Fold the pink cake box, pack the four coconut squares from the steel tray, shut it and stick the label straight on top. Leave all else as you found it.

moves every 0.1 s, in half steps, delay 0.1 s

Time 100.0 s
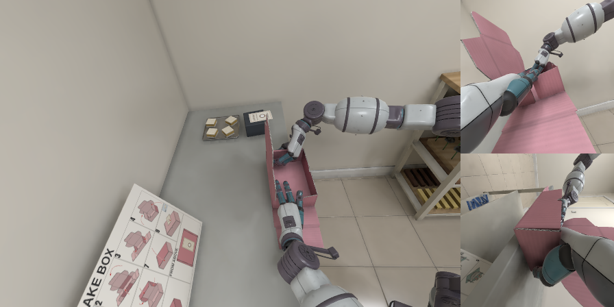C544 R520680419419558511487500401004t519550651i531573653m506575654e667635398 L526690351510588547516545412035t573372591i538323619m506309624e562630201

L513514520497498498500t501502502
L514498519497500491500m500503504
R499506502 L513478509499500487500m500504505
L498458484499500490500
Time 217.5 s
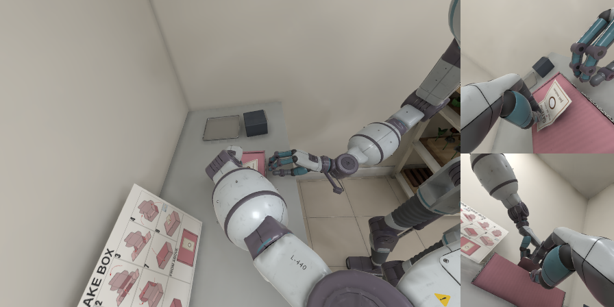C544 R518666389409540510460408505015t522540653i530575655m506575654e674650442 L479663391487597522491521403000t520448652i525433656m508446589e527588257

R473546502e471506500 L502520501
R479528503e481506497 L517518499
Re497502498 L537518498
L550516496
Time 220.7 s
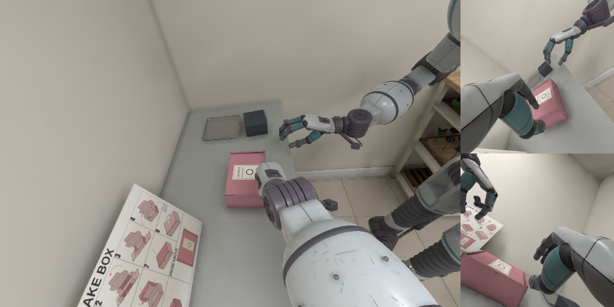C544 R534648411419559504442419507039t521528653i530588655m505588655e690627468 L505638344477595519508521403016t522468653i523417655m509446593e552567203

hold
hold
hold
hold
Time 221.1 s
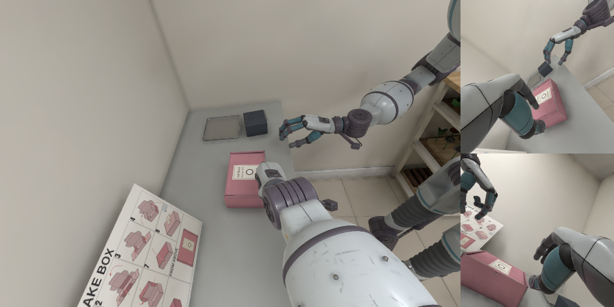C544 R534648411419559504442419507039t521528653i530588655m505588655e690627468 L505638344477595519508521403016t522468653i523417655m509446593e552567203

hold
hold
hold
hold
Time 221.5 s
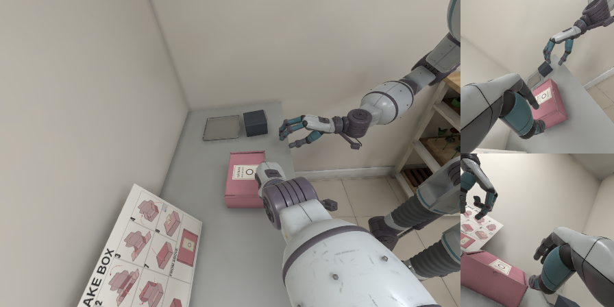C544 R534648411419559504442419507039t521528653i530588655m505588655e690627468 L505638344477595519508521403016t522468653i523417655m509446593e552567203

done
